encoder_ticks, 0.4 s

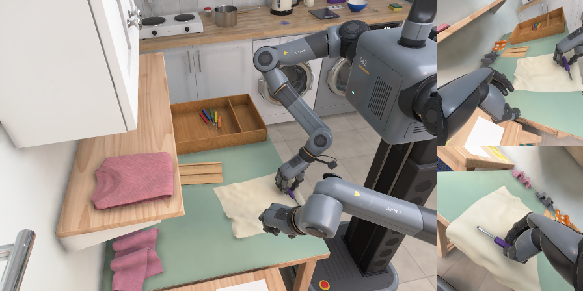R joints 72 33 -125 126 7 -80 131, 338 4 841, 1 0 -100, 99 14 1, 10, tips 17 34 123, 25 61 124, 6 61 125, -14 59 121. L joints 1 70 -10 124 87 -60 -14, 464 255 981, -14 -11 -98, -66 75 1, 40, tips 17 -19 123, 26 -75 125, 6 -75 125, -13 -40 67. Torso joints 735. Base. Camera 681 720 1699, -9 -76 -64, -99 16 -5
2868,2428,631,3486,2131,1143,3542,10,17,34,123,25,61,124,6,61,125,-14,59,121,2064,2848,1931,3456,3038,1363,1892,40,17,-19,123,26,-75,125,6,-75,125,-13,-40,67,735,0,0,2048

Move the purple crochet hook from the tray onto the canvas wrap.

2868,2429,631,3486,2131,1144,3543,10,16,34,123,25,62,124,6,62,125,-14,59,121,2064,2848,1931,3456,3038,1362,1892,40,17,-18,123,26,-75,125,6,-75,125,-13,-41,66,735,0,0,2048
